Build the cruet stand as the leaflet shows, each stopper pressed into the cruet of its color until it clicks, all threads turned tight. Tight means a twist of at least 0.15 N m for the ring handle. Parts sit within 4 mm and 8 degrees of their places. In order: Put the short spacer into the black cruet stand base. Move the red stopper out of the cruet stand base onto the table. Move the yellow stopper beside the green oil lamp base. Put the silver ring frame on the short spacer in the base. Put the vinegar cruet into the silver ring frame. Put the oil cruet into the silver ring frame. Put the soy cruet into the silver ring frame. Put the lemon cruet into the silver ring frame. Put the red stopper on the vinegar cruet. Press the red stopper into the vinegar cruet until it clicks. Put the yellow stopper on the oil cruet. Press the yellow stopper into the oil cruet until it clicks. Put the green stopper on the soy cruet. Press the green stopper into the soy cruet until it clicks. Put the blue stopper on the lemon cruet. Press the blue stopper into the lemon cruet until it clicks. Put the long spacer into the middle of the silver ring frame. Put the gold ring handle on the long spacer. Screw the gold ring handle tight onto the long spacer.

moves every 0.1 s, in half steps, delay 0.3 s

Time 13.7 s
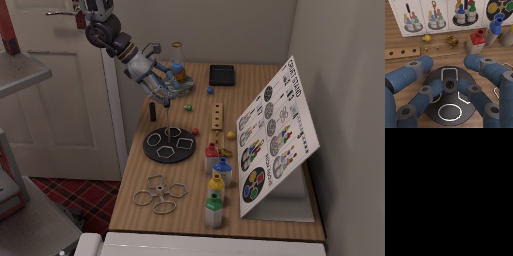C539 R482657482568572488483499401036t518474647i518526647m482516650r482486650e422519485

R500502500
hold
hold
R500510500
R500522500
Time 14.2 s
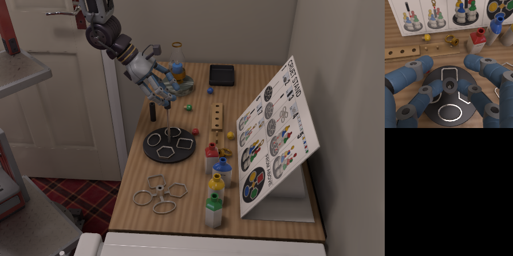C539 R482659482568572488483499401036t518474647i518526647m482516650r482486650e422520485

R500542500
R500556500
R500570500
R500576500501500502500
R501578502
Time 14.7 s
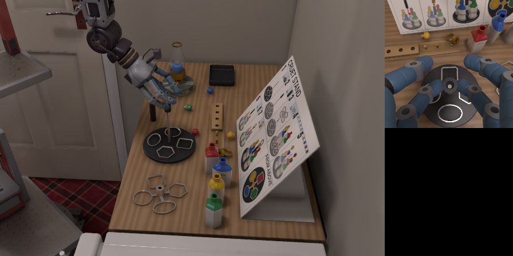C539 R482661482568572488483499401036t518474647i518526647m482516650r482486650e425524486

R500576500
R498572501
R498566501
R498550501
R500534500
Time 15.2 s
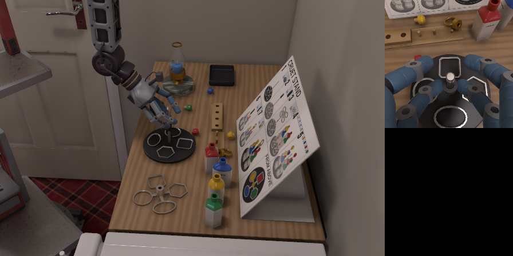C539 R483681482567573488483499401036t518474647i518526647m482516650r482486650e436541489

R500516500
hold
hold
Rm500506500r500493500
Rm500511500r500485500
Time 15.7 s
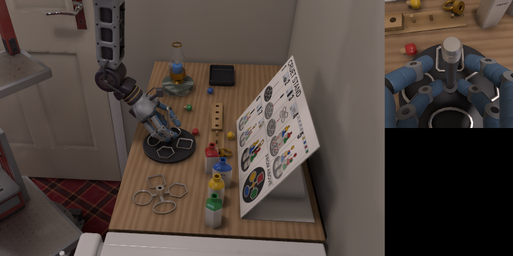C539 R482693482567573488483499401036t518474647i518526647m482516650r482486650e441552490

Rm500514500r500486499
Rm500509499r500487499
Rm500501498r500498498
Rm500497498r500502498
Rm500497498
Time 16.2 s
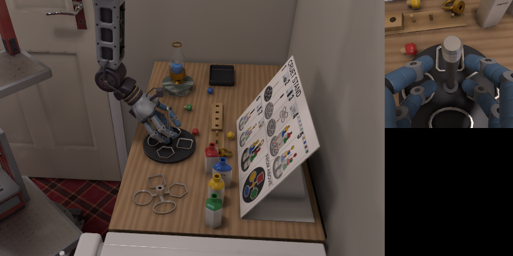C539 R482693482567573488483499401036t518474647i518526647m482527650r482474649e441552490

Rr500503499
Rm500499499
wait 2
R500490500m500502500r500499500
R500474500499498503500
R504448503491492504500
R511426504482486509500
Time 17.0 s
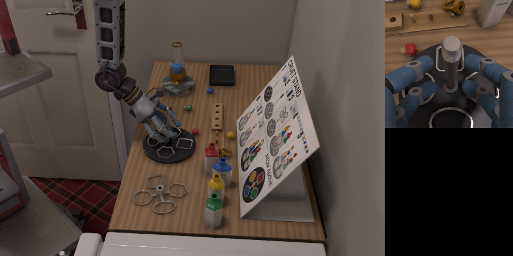C539 R482693482567573488483499401036t518474647i518526647m482524647r482475647e441552490

R519404511473476513500
R528394515466468517500
R540408527464460522500
R552432537468456525500
R558474545477454525500
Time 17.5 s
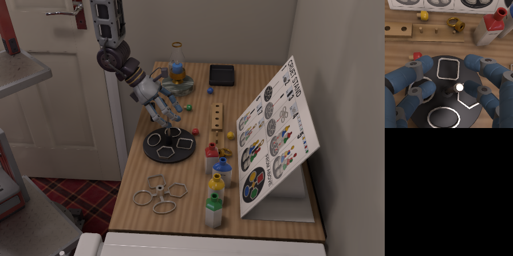C539 R485676484564576486496484401036t518474647i518526647m482526647r482475647e434537489

R558510545484454526500
R554546540494456528500
R546568533507460528500
R534584523519468529500
R524586513525478528500
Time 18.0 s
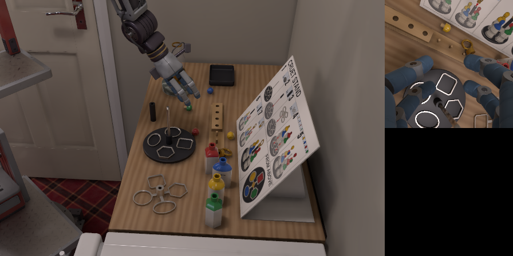C539 R498667494552585490538467413036t518474647i518526647m482526647r482474647e427526488

R516576505525486523500
R513566503522490518500
R508552503517494512500
R504538500510496506500
R503524501505498502500
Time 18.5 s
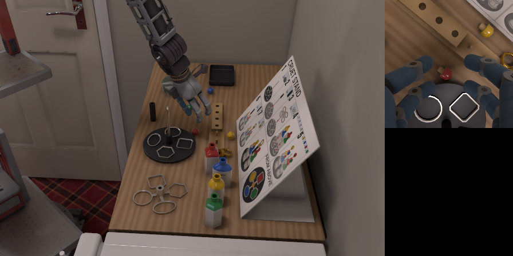C539 R503686499532594512559490420036t518474647i518526647m482526647r482474647e439543482

hold
hold
hold
hold
hold
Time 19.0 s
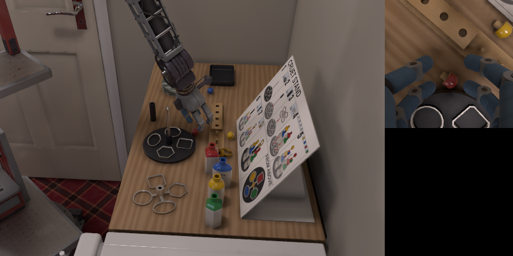C539 R504694499526594522562500422036t518474647i518526647m482526647r482474647e443552479

R500504500
R500508500
R500510500
R500510500
R500510500500502500500
R500510500
R500510500
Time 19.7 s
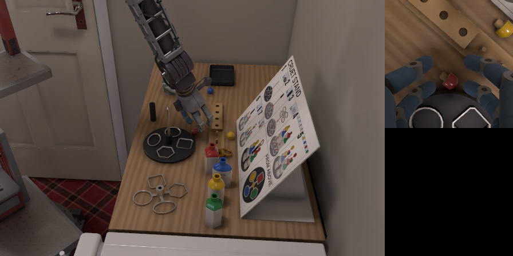C539 R504696499526594521562500422036t518474647i518526647m482526647r482474647e443553479

R500512500
R499512498
R500512500
R500512500
R500512500
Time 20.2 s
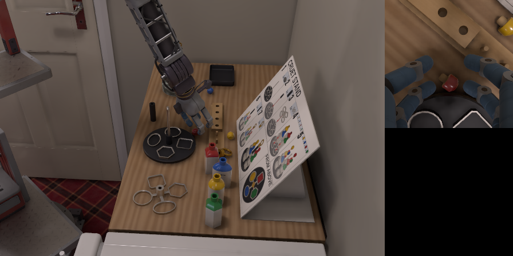C539 R504699499527594521562500421036t518474647i518526647m482526647r482474647e444555479

R500510500
R500510500
R500512500
R500512500
R500512500
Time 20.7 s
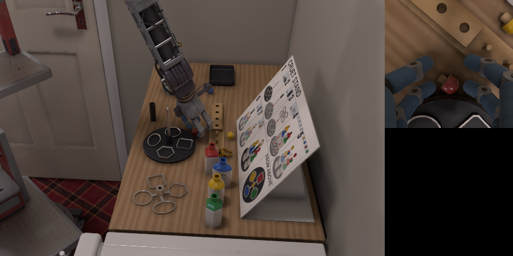C539 R504701499527594521562500421036t518474647i518526647m482526647r482474647e445558479

R500500500
hold
Rr500499500
hold
hold
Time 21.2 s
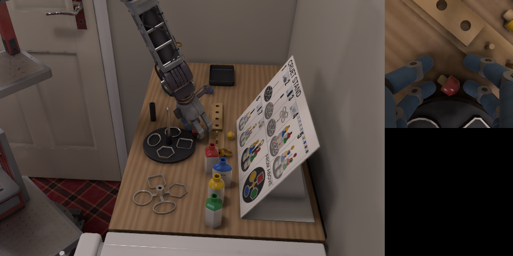C539 R504703499527594521562500421036t518474647i518526647m482526647r482475647e445559479

Rm500499500
hold
R502498499
R502494499
hold
hold
R498500501
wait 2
